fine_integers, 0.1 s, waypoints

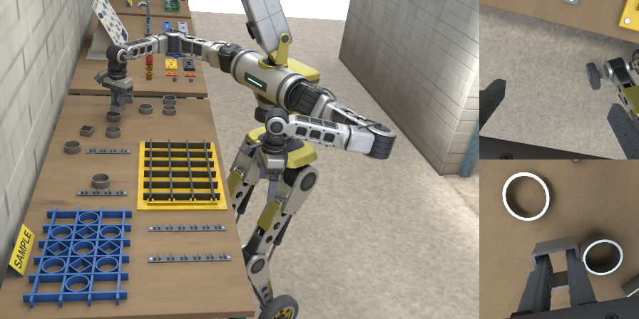R 409 -438 90, 0 0 -100, 43 -90 0, 17. L 325 345 152, 0 0 -100, -49 -87 0, 110. Base. Camera 1223 1248 975, -56 -65 -51, -79 61 10
40916,-43750,9002,30624,6936,42,1654,32523,34506,15153,30365,-7989,45,11000,0,0,0

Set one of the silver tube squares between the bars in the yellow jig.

41019,-33236,9016,30663,6845,31,1968,32565,34435,15099,30353,-7941,-50,11000,3,0,0
